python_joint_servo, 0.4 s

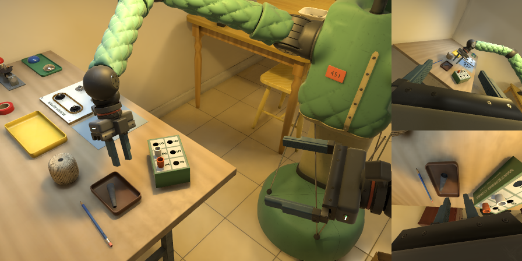R joints -54 125 46 95 125 -56 -68, 844 -377 99, 18 37 -91, -98 0 -19, 31. L joints 63 35 -38 101 -72 54 -13, 830 46 309, 19 -97 -15, -93 -23 27, 110. Torso joints 480. Camera 1217 155 699, -62 -47 -63, -60 80 0
right.servo_j([-0.945, 2.190, 0.811, 1.656, 2.176, -0.982, -1.193])
right.gripper.move(0.031)
left.servo_j([1.106, 0.607, -0.656, 1.765, -1.258, 0.934, -0.226])
left.gripper.move(0.110)
torso.move(0.480)

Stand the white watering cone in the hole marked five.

right.servo_j([-0.874, 2.213, 0.755, 1.705, 2.144, -1.022, -1.424])
left.servo_j([1.108, 0.606, -0.656, 1.764, -1.258, 0.935, -0.224])
torso.move(0.479)
